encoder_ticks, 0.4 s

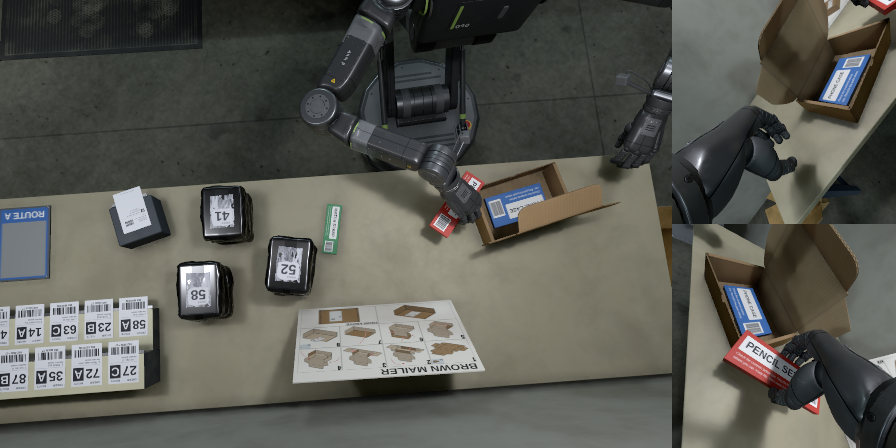R joints 81 42 -71 101 77 -66 9, 520 -106 113, 0 -1 -100, 67 74 0, 52, tips 15 14 124, 21 81 125, 4 81 125, -13 81 122, -28 78 109. L joints 61 76 -44 121 75 -66 16, 455 312 154, 12 4 -99, -90 42 -9, 30, tips 15 -25 124, 21 -69 125, 4 -70 125, -13 -70 122, -27 -71 109. Torso joints 266. Base. Camera 723 -453 1339, -15 2 -99, 14 99 0
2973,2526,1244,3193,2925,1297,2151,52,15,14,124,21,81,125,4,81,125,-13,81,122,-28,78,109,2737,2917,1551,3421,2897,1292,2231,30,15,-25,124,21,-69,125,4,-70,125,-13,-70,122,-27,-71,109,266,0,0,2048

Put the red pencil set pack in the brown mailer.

3002,2368,1206,3190,2732,1208,2504,38,15,36,120,21,69,124,4,74,124,-12,78,122,-28,78,109,2737,2918,1551,3421,2897,1292,2231,30,15,-24,124,21,-69,125,4,-70,125,-13,-70,122,-27,-72,109,266,0,0,2048
